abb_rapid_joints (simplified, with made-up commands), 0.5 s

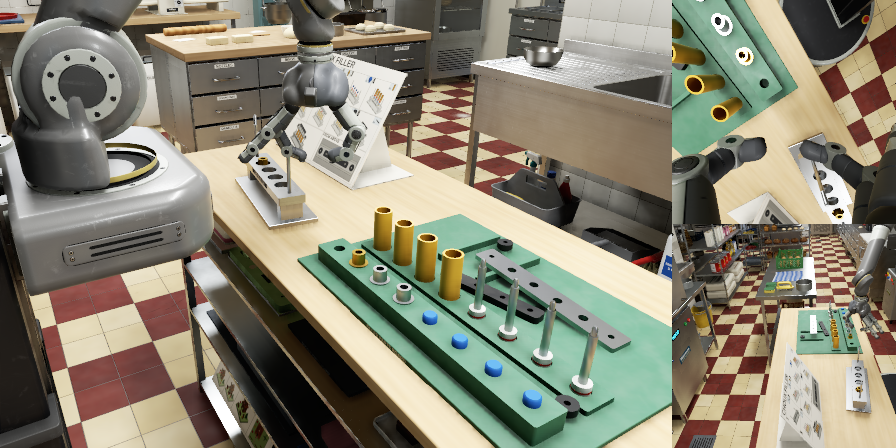R joints 8 29 43 122 -43 47 -100, 452 217 1026, 1 0 -100, -80 60 0, 37, tips 0 -32 157, 30 125 157, 0 29 160, -30 125 157. Torso joints 869. Base. Camera -19 -650 1375, 46 78 -44, 86 -51 0
MoveAbsJ [8.0,28.7,42.9,121.7,-42.7,46.6,-100.2], v10, fine, tool0;
g_MoveTo 37.1;
Set_thumb [0.0,-31.7,157.5];
Set_index [30.3,124.8,156.9];
Set_middle [0.0,28.7,159.9];
Set_ring [-30.3,124.8,156.9];
Set_torso [868.9];
Set_base [0.0,0.0,0.0];

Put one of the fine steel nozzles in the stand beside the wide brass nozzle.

MoveAbsJ [21.3,28.3,37.2,129.9,-42.8,36.5,-106.1], v300, fine, tool0;
g_MoveTo 37.4;
Set_thumb [0.0,-32.1,157.6];
Set_index [30.3,124.8,157.1];
Set_middle [0.0,29.1,159.9];
Set_ring [-30.3,124.8,157.1];
